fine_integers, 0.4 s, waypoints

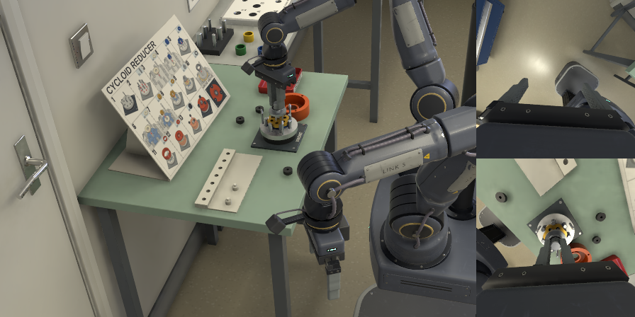R 472 -191 114, 0 0 -100, 86 -51 0, 19. L 202 461 200, 0 0 -100, 47 -88 0, 110. Base. Camera -10 1367 1186, 29 -74 -61, -95 -30 -9
47163,-19054,11436,-27284,-15535,-100,1897,20239,46068,20006,30428,7658,16,11000,0,0,0

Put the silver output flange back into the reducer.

47163,-19073,10867,-27276,-15527,-100,0,20226,46051,20017,30426,7658,12,11000,6,-4,-4
